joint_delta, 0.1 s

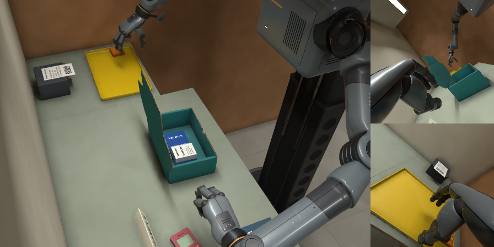R joints 16 108 -68 103 -23 1 125, 449 -492 107, 0 0 -100, 100 -2 0, 76, tips 17 1 124, 28 93 125, 6 93 125, -13 40 67. L joints 28 60 -27 58 149 -92 -101, 523 321 156, 5 -71 -71, -5 70 -71, 30, tips 17 -24 124, 26 -70 125, 6 -70 125, -13 -40 67. Torso joints 778. Base. Camera 837 774 979, -33 -63 -70, -91 42 5

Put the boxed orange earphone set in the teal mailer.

R329488678474549517447495t500505500i500497500m500497500r500500499 L499498504500496499502501t500500500i500500500m500500500r500500500 B500500500
